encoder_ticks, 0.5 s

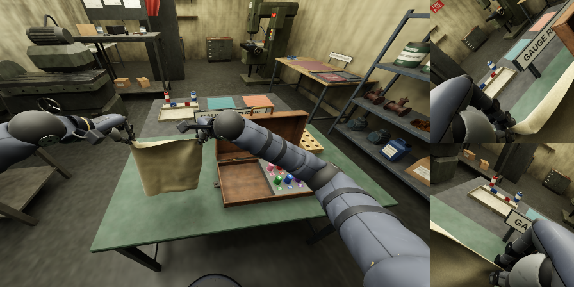R joints 66 17 -60 111 32 -85 63, 545 60 331, 19 27 -95, 94 24 25, 0, tips 15 38 126, 21 49 125, 4 52 127, -13 47 122, -27 49 110. L joints 72 82 -62 125 66 -51 35, 518 297 357, 30 -9 -95, -91 26 -31, 0, tips 14 -36 125, 23 -49 125, 7 -50 125, -10 -43 56, -22 -42 51. Torso joints 823. Base. Head 0 42. Camera 134 0 681, 74 0 -67, 0 -100 0
2801,2236,1369,3310,2411,1080,2768,0,15,38,126,21,49,125,4,52,127,-13,47,122,-27,49,110,2868,2985,1347,3476,2800,1464,2442,0,14,-36,125,23,-49,125,7,-50,125,-10,-43,56,-22,-42,51,823,0,0,2048,2050,2526

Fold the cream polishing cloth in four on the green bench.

2844,2221,1364,3295,2431,1043,2742,0,16,55,120,20,42,122,4,46,123,-13,47,122,-27,49,110,2858,2985,1342,3499,2735,1437,2519,0,16,-53,119,21,-41,123,6,-45,122,-10,-43,56,-21,-41,51,823,0,0,2048,2051,2526
